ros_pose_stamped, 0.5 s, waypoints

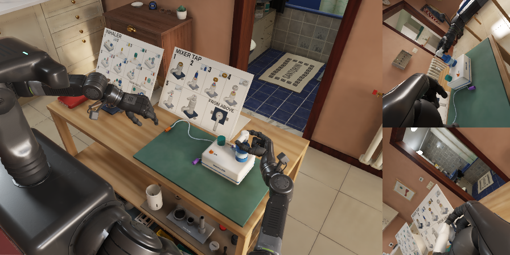R 583 -154 198, 5 100 1, 100 -5 -1, 34, tips 15 12 124, 15 78 126, 7 45 63, -10 43 56, -22 42 51. L 433 162 203, 34 -11 -93, -39 89 -25, 33, tips 15 -13 124, 15 -80 125, 6 -44 74, -10 -40 66, -22 -39 59. Base. Camera -96 -452 883, 59 46 -66, 61 -79 -1
right_pose: {position: {x: 0.5829, y: -0.1536, z: 0.1976}, orientation: {x: -0.511, y: -0.484, z: -0.512, w: 0.492}}
right_gripper: {position: 0.0344}
right_thumb: {thumb_x: 0.0149, thumb_y: 0.0122, thumb_z: 0.1244}
right_index: {index_x: 0.0154, index_y: 0.0781, index_z: 0.1255}
right_middle: {middle_x: 0.0067, middle_y: 0.0452, middle_z: 0.0630}
right_ring: {ring_x: -0.0101, ring_y: 0.0433, ring_z: 0.0557}
right_little: {little_x: -0.0218, little_y: 0.0418, little_z: 0.0505}
left_pose: {position: {x: 0.4330, y: 0.1617, z: 0.2025}, orientation: {x: -0.220, y: 0.958, z: -0.095, w: 0.155}}
left_gripper: {position: 0.0333}
left_thumb: {thumb_x: 0.0147, thumb_y: -0.0135, thumb_z: 0.1242}
left_index: {index_x: 0.0148, index_y: -0.0797, index_z: 0.1254}
left_middle: {middle_x: 0.0059, middle_y: -0.0438, middle_z: 0.0740}
left_ring: {ring_x: -0.0100, ring_y: -0.0399, ring_z: 0.0658}
left_little: {little_x: -0.0217, little_y: -0.0390, little_z: 0.0594}
base: {forward: 0.0000, left: 0.0000, turn_left: 0.000}

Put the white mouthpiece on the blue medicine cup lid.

right_pose: {position: {x: 0.5827, y: -0.1534, z: 0.1874}, orientation: {x: -0.509, y: -0.488, z: -0.509, w: 0.493}}
right_gripper: {position: 0.0189}
right_thumb: {thumb_x: 0.0160, thumb_y: 0.0294, thumb_z: 0.1226}
right_index: {index_x: 0.0171, index_y: 0.0593, index_z: 0.1224}
right_middle: {middle_x: 0.0067, middle_y: 0.0444, middle_z: 0.0627}
right_ring: {ring_x: -0.0104, ring_y: 0.0427, ring_z: 0.0560}
right_little: {little_x: -0.0214, little_y: 0.0418, little_z: 0.0505}
left_pose: {position: {x: 0.4331, y: 0.1620, z: 0.2024}, orientation: {x: -0.220, y: 0.958, z: -0.095, w: 0.155}}
left_gripper: {position: 0.0343}
left_thumb: {thumb_x: 0.0147, thumb_y: -0.0138, thumb_z: 0.1241}
left_index: {index_x: 0.0148, index_y: -0.0798, index_z: 0.1254}
left_middle: {middle_x: 0.0058, middle_y: -0.0439, middle_z: 0.0725}
left_ring: {ring_x: -0.0101, ring_y: -0.0408, ring_z: 0.0663}
left_little: {little_x: -0.0215, little_y: -0.0390, little_z: 0.0594}
base: {forward: 0.0000, left: 0.0001, turn_left: 0.000}
